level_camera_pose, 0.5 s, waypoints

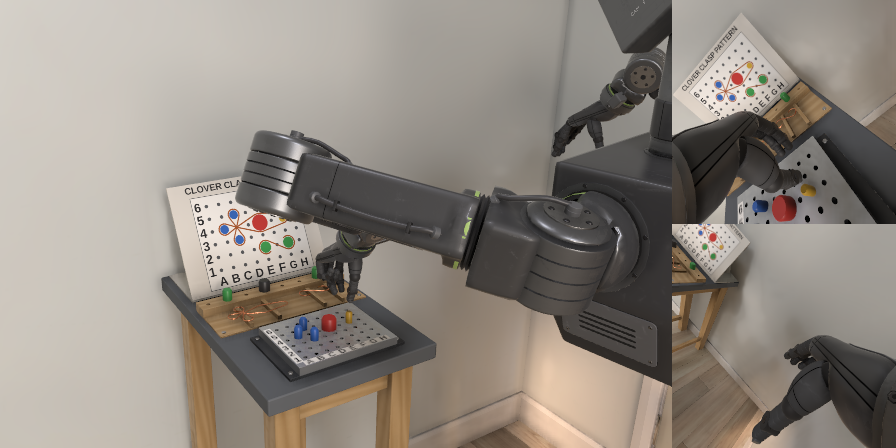R 478 345 1289, 0 100 0, -67 0 74, 81, tips 13 -10 103, 18 89 104, 3 90 105, -11 90 102, -24 88 86. L 17 532 1070, 0 100 0, 53 0 -85, 26, tips 13 -20 105, 20 -58 105, 5 -59 106, -8 -34 54, -18 -33 49. Base. Camera 1378, 0 35 94, 100 -1 0
R619586572500600500433500574081t500500500i500500500m500500500r500500500l500500500 L504633518500600500553500415026t500500500i500500500m500500500r500500500l500500500 B500500500

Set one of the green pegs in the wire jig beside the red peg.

L492633555500600500553500415027t500501500m500499500r500500501l501500501
